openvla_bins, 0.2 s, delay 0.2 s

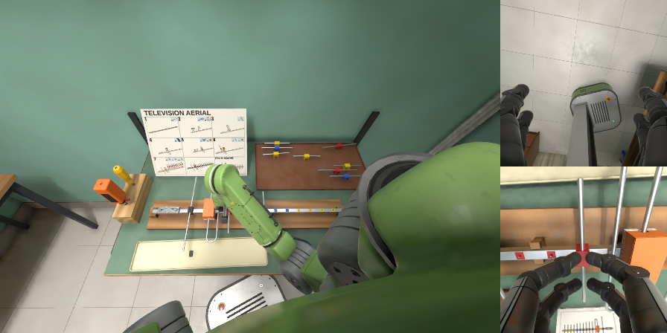R -80 146 737, -3 44 90, -100 -1 -3, 4, tips 19 -10 146, 18 10 146, -18 11 146, -18 -10 146. L -485 617 341, 0 57 82, -15 -81 57, 126, tips 18 74 147, 18 -74 147, -18 -74 147, -18 74 147. Base. Head -25 55. Camera 767, 0 -57 -82

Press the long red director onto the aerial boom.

127 125 128 137 129 127 0 128 129 128 128 126 128 128 126 128 128 130 128 128 128 128 128 128 128 255 128 128 128 128 128 128 128 128 128 128 128 128 128 128 128 128 128
